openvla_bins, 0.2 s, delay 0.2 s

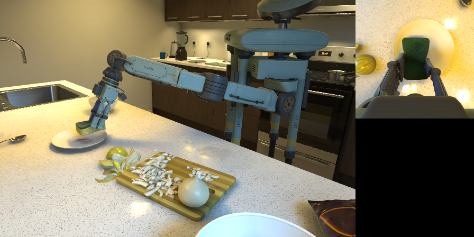R -313 13 970, -38 93 2, -63 -27 73, 45. Camera 411, 1 -94 -33

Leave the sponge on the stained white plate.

123 139 131 128 128 128 91
